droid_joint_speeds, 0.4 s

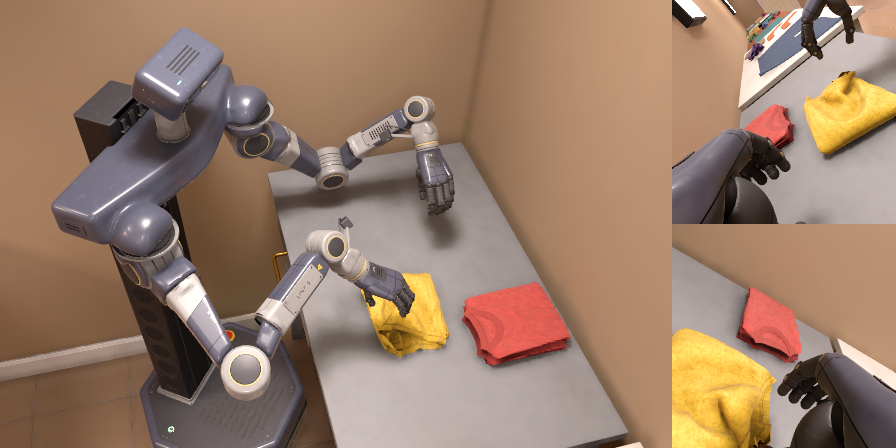R joints 20 72 -78 101 37 -81 58, 513 14 955, 10 3 -99, 95 29 11, 53, tips 15 13 125, 21 81 126, 4 81 125, -13 81 122, -28 84 110. L joints 48 50 -20 81 65 -106 -53, 510 336 971, 9 -12 -99, -61 78 -15, 53, tips 15 -13 124, 21 -81 126, 4 -81 125, -13 -82 121, -28 -84 110. Torso joints 547. Base. Camera 742 -876 2180, -25 64 -73, 93 37 0

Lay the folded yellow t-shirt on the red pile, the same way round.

[-0.46, -0.02, -0.05, 0.21, -0.36, -0.71, 0.80, 0.44, 0.000, 0.000, 0.000, 0.000, 0.000, 0.000, 0.000, 0.000, 0.000, 0.000, 0.000, 0.000, 0.000, 0.000, 0.000, -0.05, 0.04, -0.11, -0.13, 0.20, 0.00, -0.19, 0.44, 0.000, 0.000, 0.000, 0.000, 0.000, 0.000, 0.000, 0.000, 0.000, 0.000, 0.000, 0.000, 0.000, 0.000, 0.000, -0.001, 0.000, 0.000, 0.000]
